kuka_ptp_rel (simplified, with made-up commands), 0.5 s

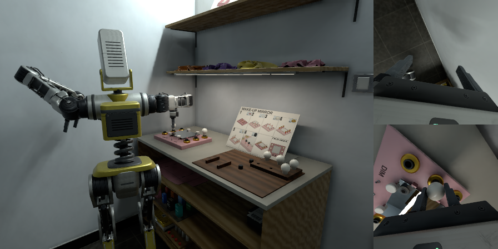R joints 85 53 -90 59 -90 85 -64, 532 -437 87, 0 0 -100, 94 -34 0, 40. L joints 139 44 -144 122 -84 74 -48, 393 286 168, 12 32 -94, 94 -34 0, 110. Torso joints 384. Base. Camera -1125 61 493, 91 -34 -22, -35 -94 -1

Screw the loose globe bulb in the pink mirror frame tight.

R: PTP_REL {A1 0.03, A2 0.02, A3 -0.58, A4 0.16, A5 0.15, A6 -0.65, A7 64.60}
R: GRIP(36.2)
L: PTP_REL {A1 -0.25, A2 -0.04, A3 -0.12, A4 0.04, A5 -0.27, A6 -0.23, A7 0.20}
SET_torso({t1 1.9})
